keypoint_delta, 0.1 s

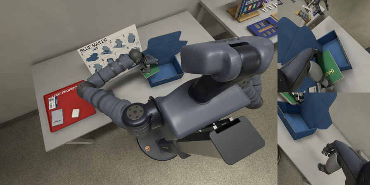R 498 713 540, 0 100 0, -69 0 72, 38, tips 15 20 124, 21 73 125, 4 73 125, -12 74 122, -27 76 109. L 73 743 482, 0 100 -1, -84 0 -54, 96, tips 14 17 121, 21 -109 122, 4 -109 123, -12 -109 121, -28 -102 103. Base. Camera 880, -1 92 38, 100 1 0

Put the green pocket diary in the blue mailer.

R500500500503500496497500503t501500500i500500499m500499500l500500500 L552506522494501518510498487t499480505i499513504m501504501r501503501
